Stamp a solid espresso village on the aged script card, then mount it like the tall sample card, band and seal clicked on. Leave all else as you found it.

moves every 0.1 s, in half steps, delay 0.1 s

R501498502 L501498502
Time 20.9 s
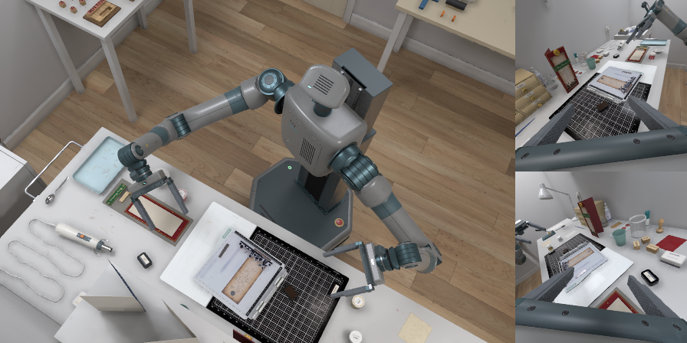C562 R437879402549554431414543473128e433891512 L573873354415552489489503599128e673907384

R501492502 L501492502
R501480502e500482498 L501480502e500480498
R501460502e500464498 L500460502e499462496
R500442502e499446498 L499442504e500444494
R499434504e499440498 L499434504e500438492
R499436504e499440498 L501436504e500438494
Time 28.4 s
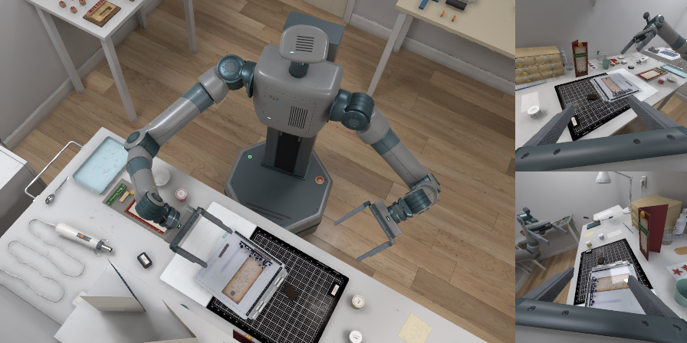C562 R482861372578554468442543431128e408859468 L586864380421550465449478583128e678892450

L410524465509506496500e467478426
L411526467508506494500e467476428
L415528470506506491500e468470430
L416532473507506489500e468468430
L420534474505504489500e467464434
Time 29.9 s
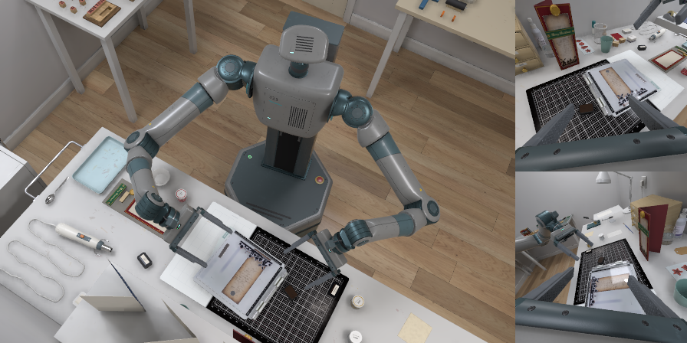C562 R482861372578554468442544431128e408859468 L547886362435572475449483584128e662870414

L494534476496496483500e485458471
L498532475496496484500e486460474
L500528475496496484500e487462476
L504526476495496486500e489464479
L507524479495496486500e488466481
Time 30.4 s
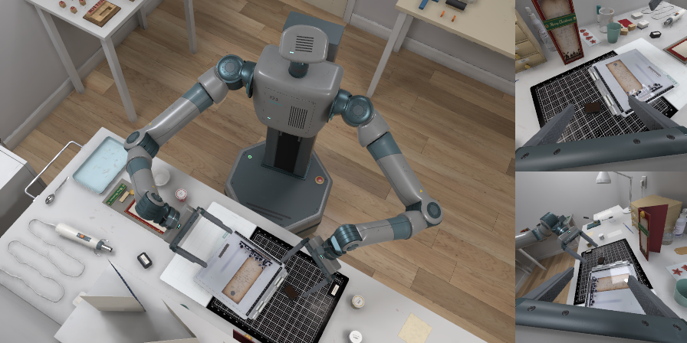C562 R482861372578554468442544431128e408859468 L546893356444578471445491583128e660862408

L509520482497496489500e491474485
L510516484497496489500e493478488
L510514486496496491500e494482490
L507512489e492480490
L506508491497498495500
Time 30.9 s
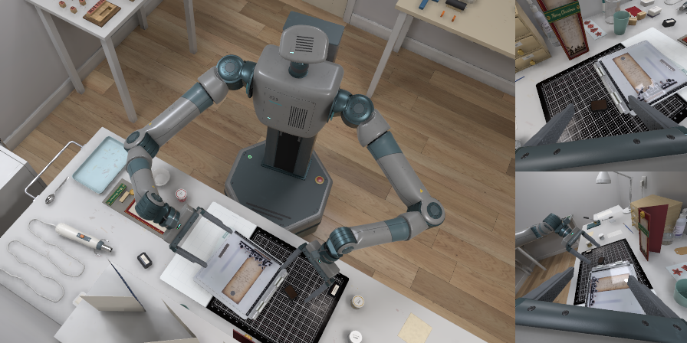C562 R482861372578554468442543431128e408859468 L548897353451581468442498582128e658856406

L506504493
L505502497499500498500
hold
hold
L500498502
hold
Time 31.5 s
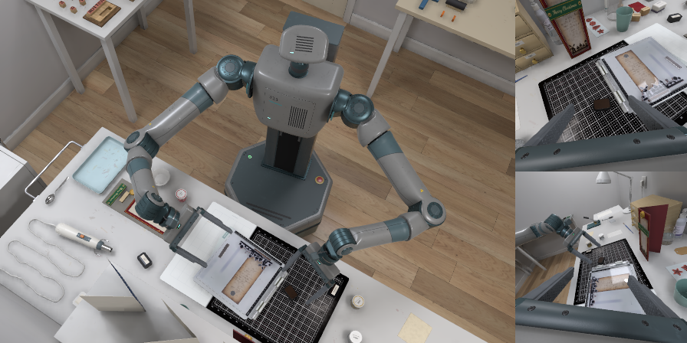C562 R482861372578554468442544431128e408859468 L548898351453582467442500581128e658854405

hold
hold
hold
L499496504
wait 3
L495522497500498498500
L489546493500498498460
L488558491500498498460
L488554491500500500460
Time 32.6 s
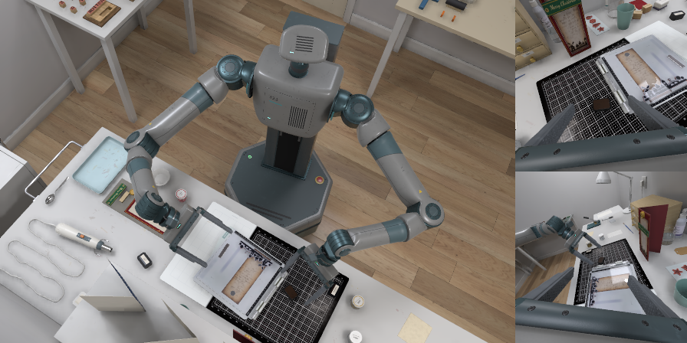C562 R482861372578554468442543431128e408859468 L548902351454582467441500581111e657855405

L491542494500500500469
L491534496
L491530496
L490528498
hold
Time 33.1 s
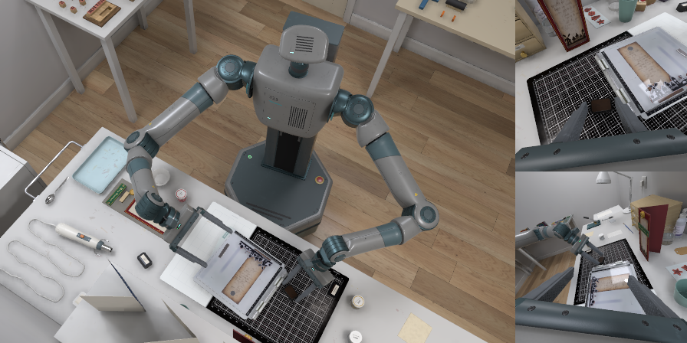C562 R482861372578554468442543431128e408859468 L545910349454582467441500581064e655860405

hold
L500502500
hold
L500498502500500500480
hold
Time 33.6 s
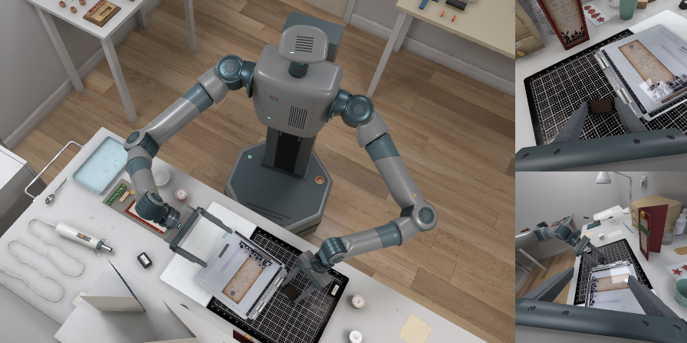C562 R482861372578554468442544431128e408859468 L545912348454582467441500581063e654861405

hold
hold
L500498502
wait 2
R501504502492500500500 L500472502e498484493
R504510501484500500491 L495446503500500502500e497474489
R504514501475500500500 L477426509510496511500
R504514499473502499490e494532525 L454424517519494521500
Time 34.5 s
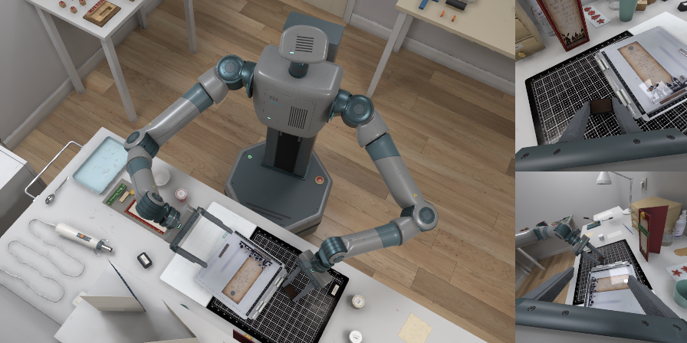C562 R482861372578553467442541430120e407860469 L545910349454582467441500581053e654860404

R504514499471502499500 L431430528533490533500
R506512501471502499491 L416434532539488541500
R505512503471500499500 L406436536544488546500
R507510504471500499491 L402436535544486548500
R505508503473500499500 L402434535545486551500
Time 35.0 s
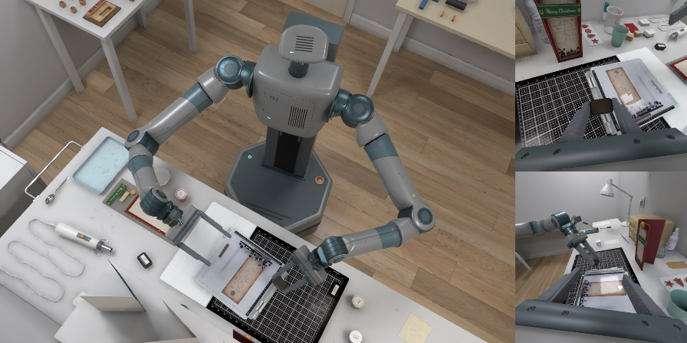C562 R483864372578545457442527423101e406867475 L532896353439577480439472574053e650859401

R505508505473500499491 L402432535545486551500
R504506507473500499500 L405432534545486551500
R506506508473500499491 L405432534546486549500
R506506510471502499500 L405432532544486548500
R506506510471502499482 L405430532544486548500
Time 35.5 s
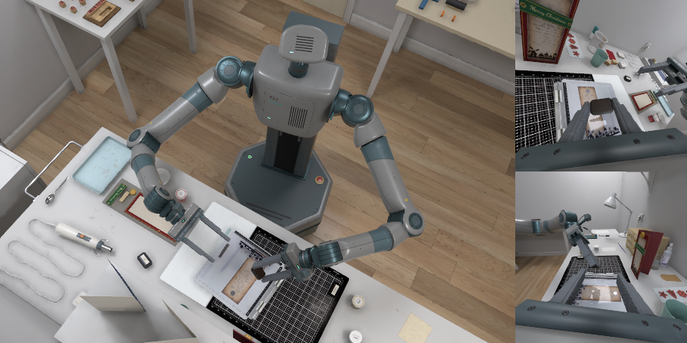C562 R484866372578537449442513420074e406874481 L513883360418557494449432553053e643866400

R505504512471502499500 L405430532544486548500
R508502510473500499500 L412432529542486546500
R518506502481500501500 L437450521532490535500
R528508488
R538510479
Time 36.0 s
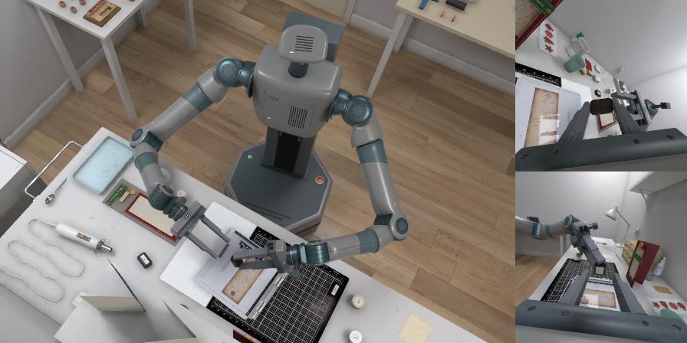C562 R485868374578527443441498419056e406881487 L495871365405530498470408526053e633875401

R542510473
R542512471
R540510473
R529508483
R517502492500500500471
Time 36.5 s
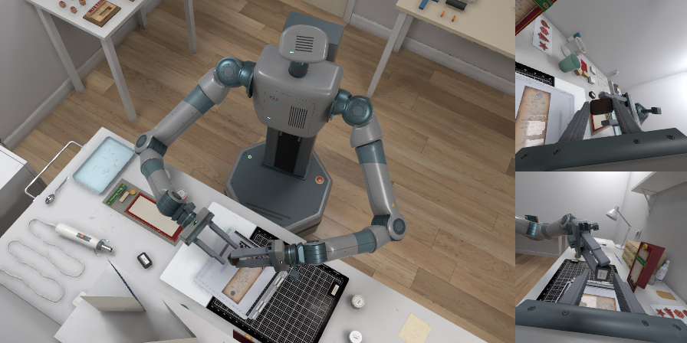C562 R493870368578526443441497419056e411883481 L494869366404527498474406522053e632877401

R507500498
hold
hold
hold
R503498505500500500491
hold
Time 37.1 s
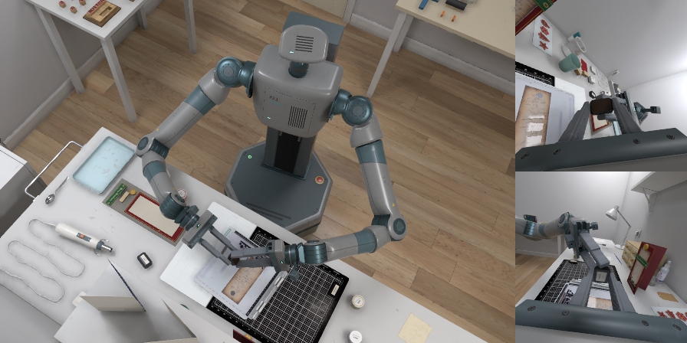C562 R494871367577526442441497419035e412883479 L494869366404527499474406522053e632877401

hold
hold
L498498501500498500522
hold
hold
hold
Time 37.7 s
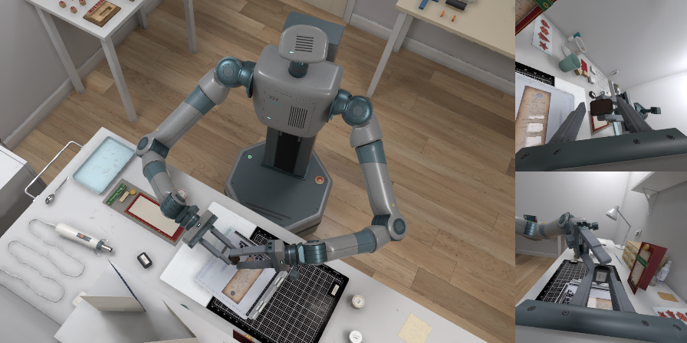C562 R495871367578526442441497419035e412883480 L494869366404527498474406522075e632877401

R489504510 L512496503
R470512521 L528490503
R451520537 L533498506492500492500
R442522551501500502500 L520514511479498476500
R435522568508500510500 L496536516467498461497
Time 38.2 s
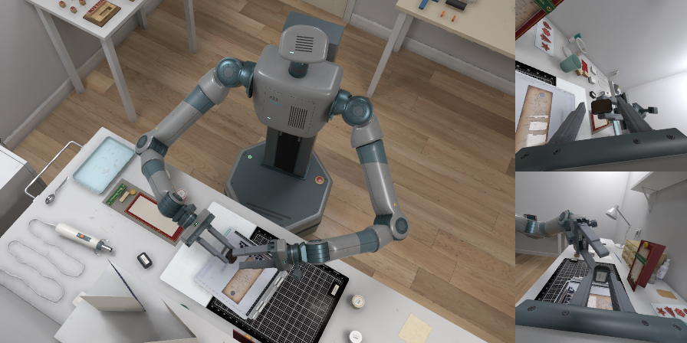C562 R491872369577526442441497419035e411884483 L497869366404527498473406523075e635876402

R430522588517500523500 L471552517455496449500
R426522605527500534500 L456562518451496442495
R425520617531500541500 L450564516447494439500e405450453
R424518623534500544500 L451564514446494437496e388450455
R423518627536500544500 L451562513446492437500e374454460
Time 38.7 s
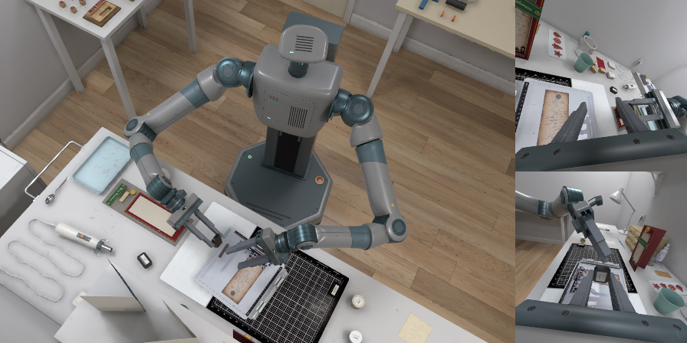C562 R478877386572543446441497419035e398876497 L492879369417554485446429546068e628867396

R422518629536500544500 L451560513446494437497e360458467
R422516629536500544500 L451558513445494439500e347460476
R422516629536500544500 L453556513446494437496
R420514628536500544500 L453554513445494439500
R433510609531500539500 L453552515446494437493
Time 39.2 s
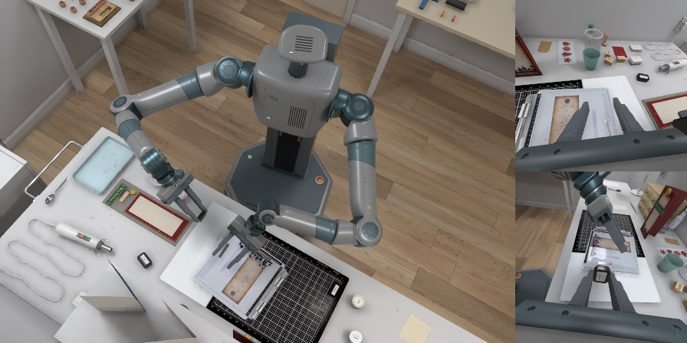C562 R462881411554573459441499419035e388859509 L482892371446573458423478560057e601858389

R457506572 L453550515445494439500e321466523
L462540513455494448500e347462525
L477522509471496466500e400472520
L493508504485498484500e452482511
L501500502
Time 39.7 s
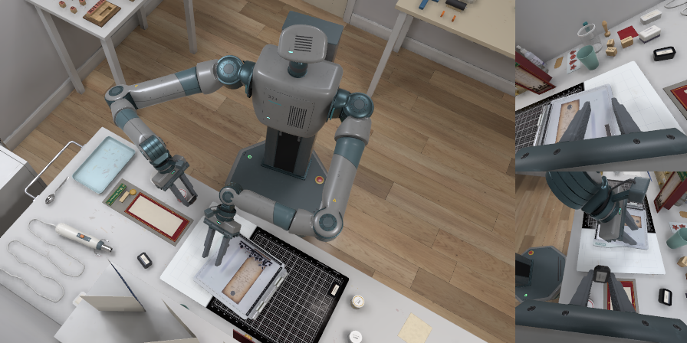C562 R453883425541586470441500419035e385852514 L473902374476570432422528556050e570852393

R504496501
hold
hold
hold
R504498501
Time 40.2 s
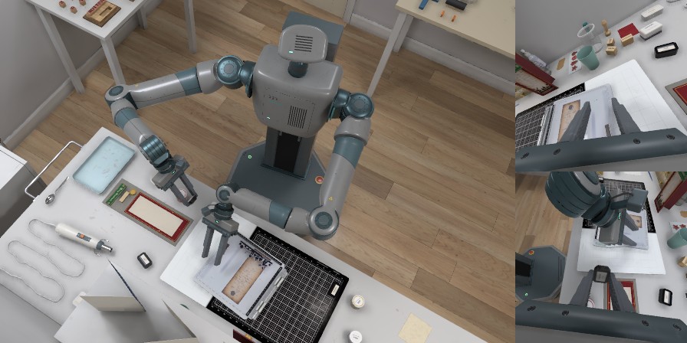C562 R453883425541586470441500419035e385852514 L473902374478568431423531556050e568851393

R506496501 L504498501
hold
hold
hold
L504504499
L506512500
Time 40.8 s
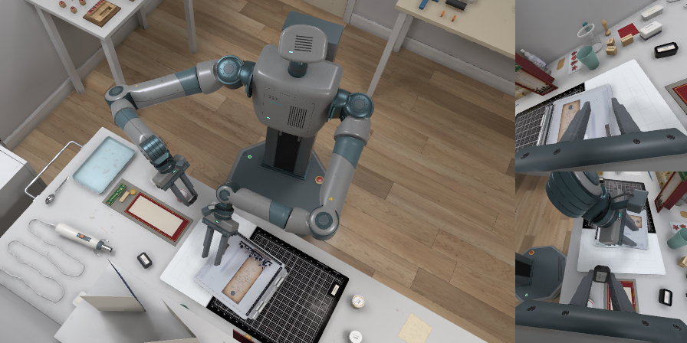C562 R454882425541586470441500419035e385852513 L473902374478569431423531556050e568851393

L509518498
L511520499
L511520499
L510520501
L508518500
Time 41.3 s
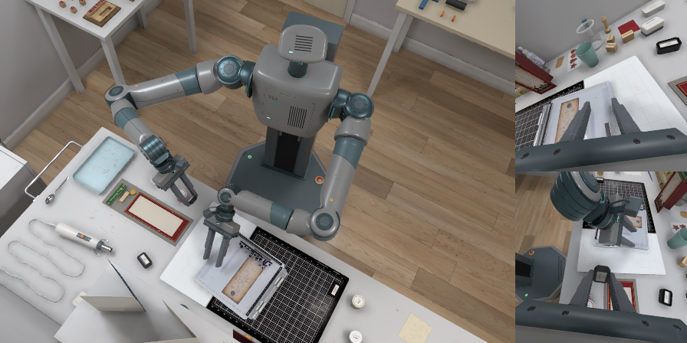C562 R454882425541586470441500419035e385852513 L474906374478569431423531556050e569853393

L506514500
L507508498
L507502498
L507496498
L507490498
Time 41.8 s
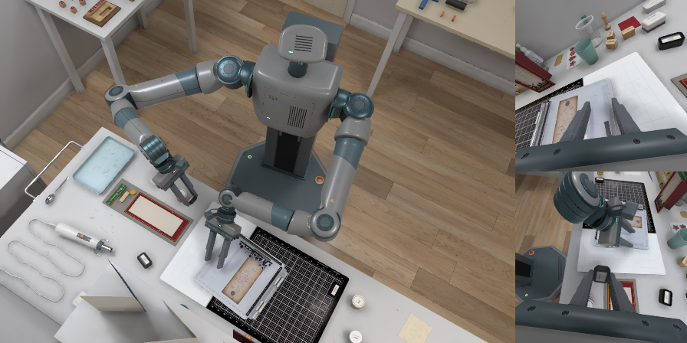C562 R454882425541586470441500419035e385852513 L475908373478569431423531556050e570854393

L504480499
L504466499499500498500
L506452500495500495500
L507440498492500490500e479440495
L509428496489500487500e475416494
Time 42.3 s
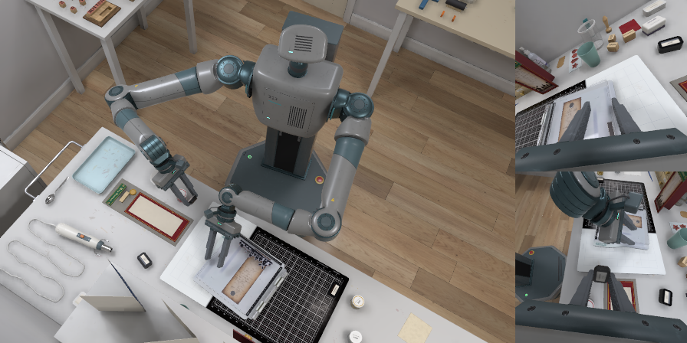C562 R454882425541586470441500419035e385852514 L475903373478568430424533556051e570852392

L512418493487500484500e468390496
L519408488487500484500e478382497
Re500500498 L525404484487500484500e488392497
L533400477
L542398471494498492500
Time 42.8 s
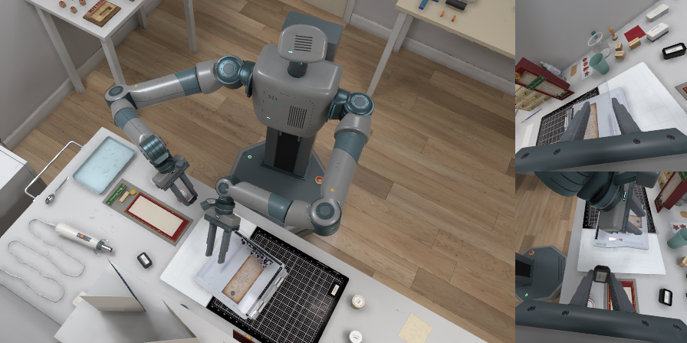C562 R454882425541586470441500419035e385852513 L477887371484565425428544553051e567833391

L555396462
L565396455
L578398445
R509498498 L587402440500500500500
R539496475 L598412432505500505500
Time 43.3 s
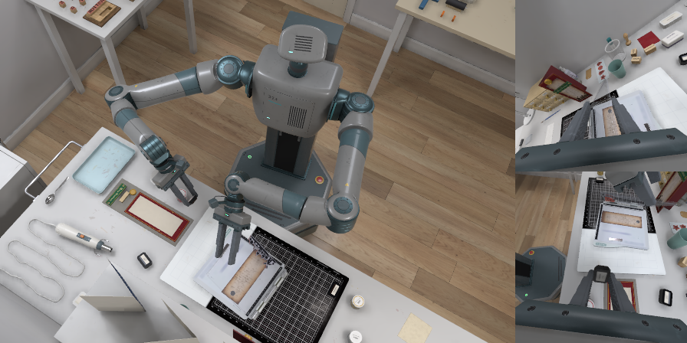C562 R454882425541586470441500419035e385852513 L488868363486564424429546552051e576819389

R579494450 L604424429509500513494e637468489
R609494428 L602440429515498522500e646484493
R624494418 L600452430521498530486
R626494416 L592464437526500537500
R626492416 L587470441527500540487
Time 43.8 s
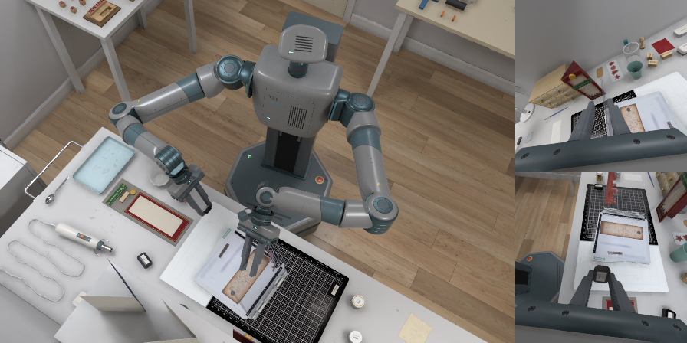C562 R470882414541587471441500419035e391855496 L507855350479569430424533556031e603813387

R626490416 L582480444529500542500
R628492417 L582486446529500542492
R628492417498500500500 L582496446529500542500
R628494417 L584502445529500542500
R626492416 L583510442529500540500
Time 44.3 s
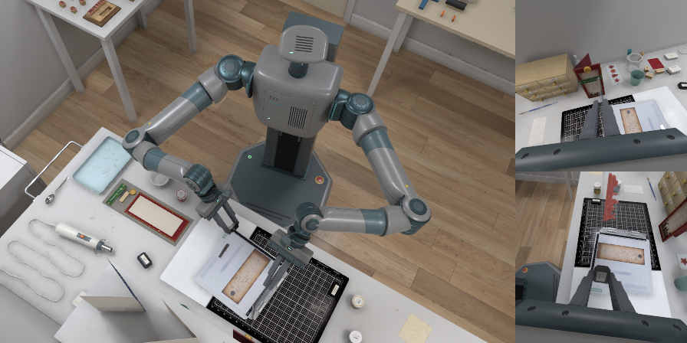C562 R494881397541587471441500419035e407857469 L523852338458572445419498559009e630821390

R624492418 L582514444529500542500
R624492418 L578520445529500542500e582550535
R624494418 L574522451527500540500
R624492416 L554516464519498530500
R624492418
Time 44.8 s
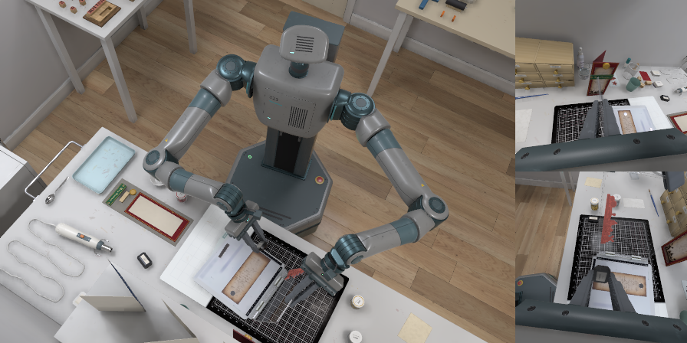C562 R519880379541587471441500419035e427855448 L539856327439568459424465555009e649831397

R624492418
R616492424
R584494445497500497500
R547496469
hold
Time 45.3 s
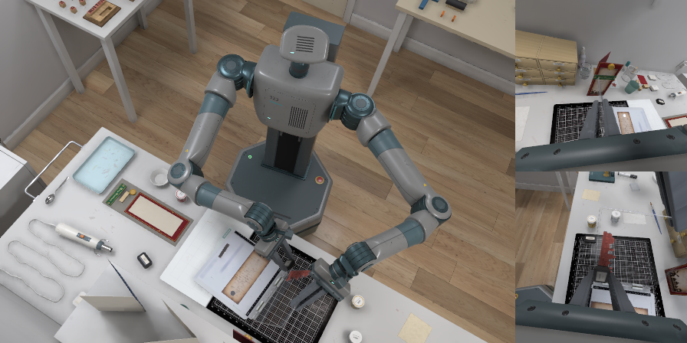C562 R542879364541587471441500419035e451850435 L541857325436566461426459553009e653833399

hold
hold
L500498502
hold
hold
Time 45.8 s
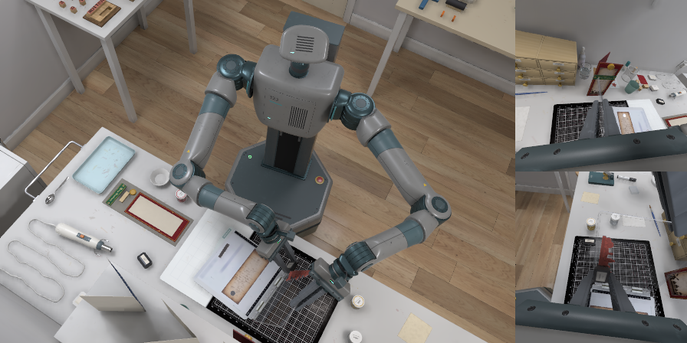C562 R542879363542586470441500419035e452851434 L541857325436566461426459553009e653833398

R497496503
hold
hold
hold
R510506492
R523512481
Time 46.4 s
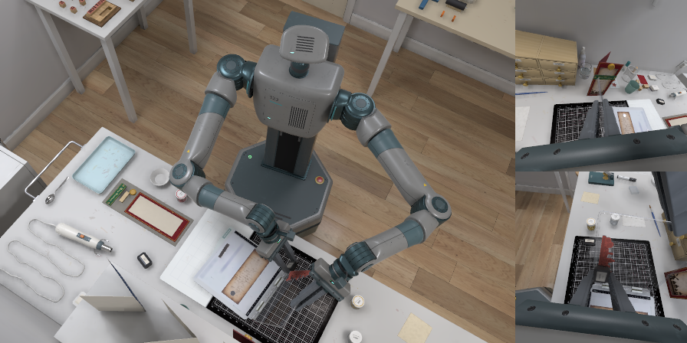C562 R542879363542586470441500419035e452851434 L541857325436566461426459553009e653833399

R528516478
R525512484
R515506491
hold
R497496505
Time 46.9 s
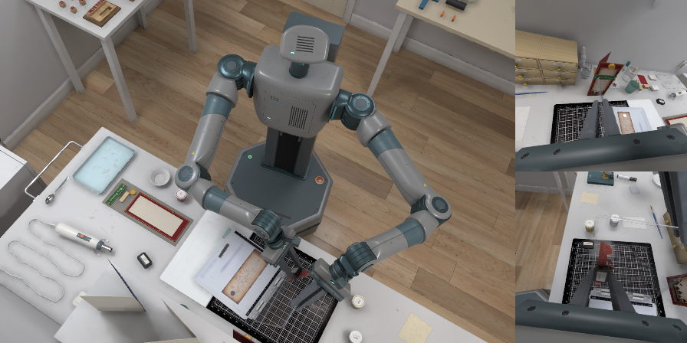C562 R547882360542586470441500419035e457851432 L541857325436566461426459553009e653833399

R490492506
R479492493500500500500
R473494477
R478498472
R493502478
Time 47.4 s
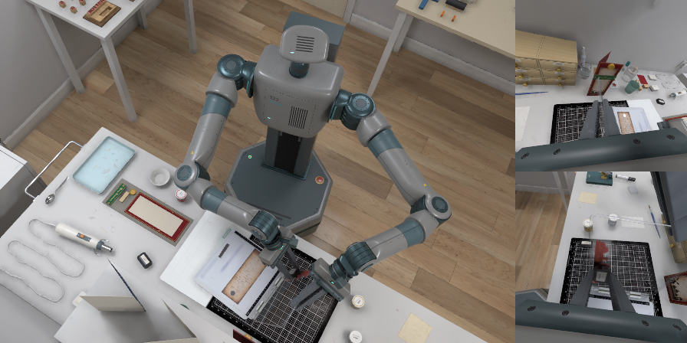C562 R544881358542586470442500419035e456850433 L541857325436566461426459553009e653833398

R503502488
R503500497
R497496505
R487498509
R477528517
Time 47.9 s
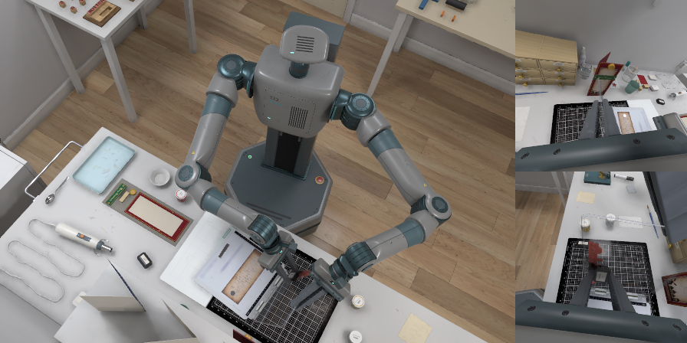C562 R544881356541586470441500419035e457850432 L541857325436566461426459553009e653833398

R471556524
R479560517
R492540508
R502518500
hold
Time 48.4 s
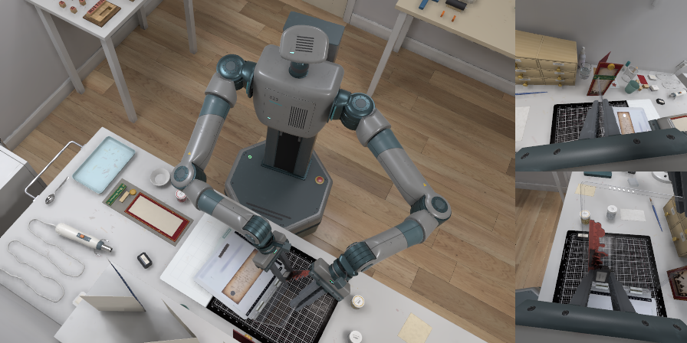C562 R540890358542586470441500419035e453855435 L541857325436566461426459553009e653833399

R497498505
R493494513
R502494525
R514494536
R523498531
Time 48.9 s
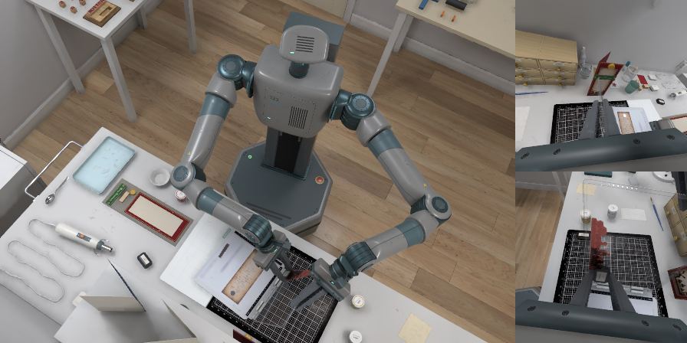C562 R540890360541586470441500419035e452856435 L541857325436566461426459553009e653833399

R521502516
R514502503
R506502500
hold
hold
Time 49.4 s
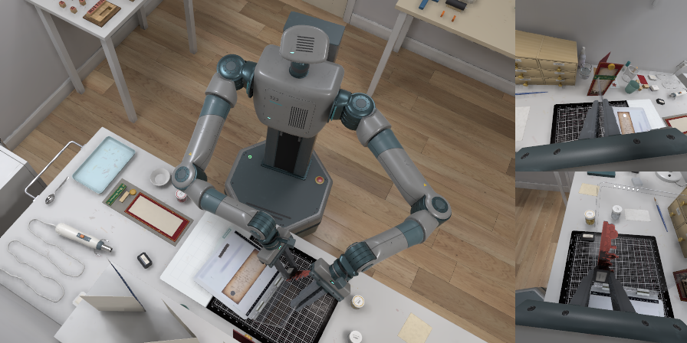C562 R544890362541586470441500419035e453856435 L541857325436566461426459553010e653833399

R489492510
R477488519 L495496505499502498500
R442484541 L473488518491502487500
R412484562 L450478535482500475500
R387486579 L430472550474500465500
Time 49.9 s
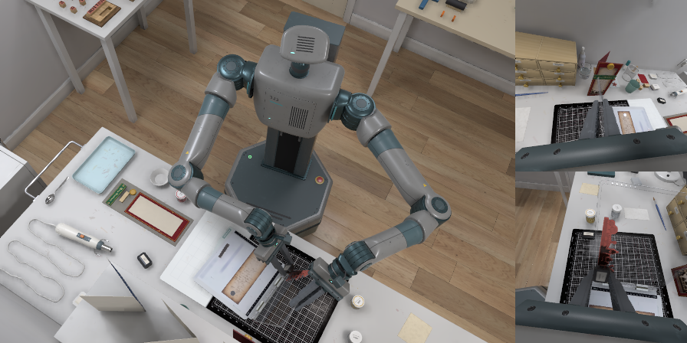C562 R539889365541586470441500419035e450856436 L540856326437567460425463555009e652833398

R377488587 L422472557471500460504
R377488589 L422476557470500457500
R379490589 L424480555470500457507
R379490589 L427486554470500457500e388446468
R377490589 L426492556470500457515e381446472
